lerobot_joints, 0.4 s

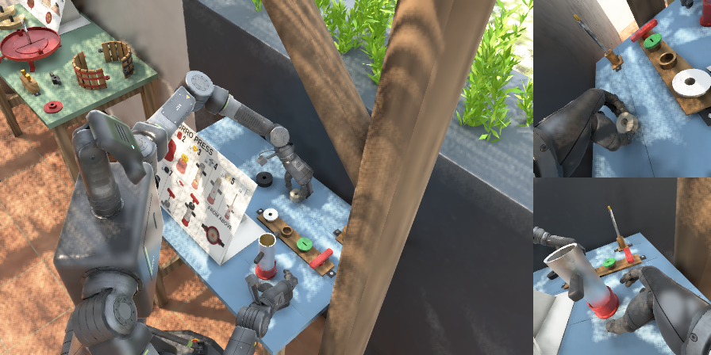R joints 34 31 -72 106 31 -27 79, 361 89 39, -21 79 -58, 97 26 -1, 79, tips 15 0 125, 23 94 126, 6 94 126, -10 40 66, -22 40 59. L joints 85 71 -118 81 132 -30 -59, 459 432 25, 0 0 -100, -77 64 0, 34, tips 15 -22 124, 24 -71 125, 6 -70 125, -10 -40 62, -21 -39 56. Torso joints 382. Base. Camera 298 -715 1352, 3 68 -74, 100 -3 2
{"right_j1.pos": 33.8, "right_j2.pos": 31.0, "right_j3.pos": -71.9, "right_j4.pos": 105.9, "right_j5.pos": 30.8, "right_j6.pos": -26.6, "right_j7.pos": 79.3, "right_grip.pos": 82, "right_thumb_x.pos": 15.1, "right_thumb_y.pos": -0.3, "right_thumb_z.pos": 124.6, "right_index_x.pos": 23.2, "right_index_y.pos": 93.8, "right_index_z.pos": 125.8, "right_middle_x.pos": 6.5, "right_middle_y.pos": 93.7, "right_middle_z.pos": 125.5, "right_ring_x.pos": -9.7, "right_ring_y.pos": 39.8, "right_ring_z.pos": 66.2, "right_little_x.pos": -21.7, "right_little_y.pos": 39.5, "right_little_z.pos": 59.1, "left_j1.pos": 85.2, "left_j2.pos": 71.1, "left_j3.pos": -118.3, "left_j4.pos": 80.7, "left_j5.pos": 131.8, "left_j6.pos": -30.1, "left_j7.pos": -59.5, "left_grip.pos": 35, "left_thumb_x.pos": 15.0, "left_thumb_y.pos": -21.6, "left_thumb_z.pos": 124.2, "left_index_x.pos": 23.9, "left_index_y.pos": -70.9, "left_index_z.pos": 125.3, "left_middle_x.pos": 6.4, "left_middle_y.pos": -70.4, "left_middle_z.pos": 125.1, "left_ring_x.pos": -9.8, "left_ring_y.pos": -40.5, "left_ring_z.pos": 62.3, "left_little_x.pos": -20.6, "left_little_y.pos": -39.1, "left_little_z.pos": 56.2, "t1.pos": 381.8, "forward.pos": 0.0, "left.pos": 0.0, "turn_left.pos": 0.0}

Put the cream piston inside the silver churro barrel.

{"right_j1.pos": 33.8, "right_j2.pos": 31.0, "right_j3.pos": -71.9, "right_j4.pos": 106.0, "right_j5.pos": 30.8, "right_j6.pos": -26.6, "right_j7.pos": 79.3, "right_grip.pos": 82, "right_thumb_x.pos": 15.0, "right_thumb_y.pos": -1.0, "right_thumb_z.pos": 124.5, "right_index_x.pos": 23.2, "right_index_y.pos": 93.6, "right_index_z.pos": 125.8, "right_middle_x.pos": 6.5, "right_middle_y.pos": 93.7, "right_middle_z.pos": 125.3, "right_ring_x.pos": -9.7, "right_ring_y.pos": 39.8, "right_ring_z.pos": 66.2, "right_little_x.pos": -21.3, "right_little_y.pos": 39.5, "right_little_z.pos": 58.4, "left_j1.pos": 86.0, "left_j2.pos": 71.3, "left_j3.pos": -118.4, "left_j4.pos": 81.1, "left_j5.pos": 131.2, "left_j6.pos": -30.4, "left_j7.pos": -58.7, "left_grip.pos": 20, "left_thumb_x.pos": 17.0, "left_thumb_y.pos": -43.2, "left_thumb_z.pos": 118.3, "left_index_x.pos": 22.7, "left_index_y.pos": -57.9, "left_index_z.pos": 122.5, "left_middle_x.pos": 5.5, "left_middle_y.pos": -59.5, "left_middle_z.pos": 121.2, "left_ring_x.pos": -9.8, "left_ring_y.pos": -41.0, "left_ring_z.pos": 58.0, "left_little_x.pos": -20.6, "left_little_y.pos": -39.6, "left_little_z.pos": 53.2, "t1.pos": 381.8, "forward.pos": 0.0, "left.pos": 0.0, "turn_left.pos": 0.0}
